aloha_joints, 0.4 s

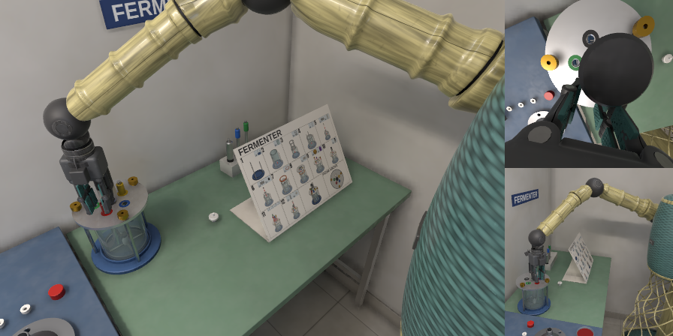R joints 112 -4 37 67 -41 -56 96, 877 111 231, 0 0 -100, -78 -62 0, 30. Torso joints 749. Base. Camera 208 408 784, 46 -66 -59, -83 -56 -2
[1.952, -0.068, 0.653, 1.171, -0.708, -0.985, 1.670, 0.27, 0.749, 0.000, 0.000, 0.000]

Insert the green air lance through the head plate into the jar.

[2.051, -0.035, 0.692, 1.196, -0.680, -1.071, 1.656, 0.27, 0.749, 0.000, 0.000, 0.000]
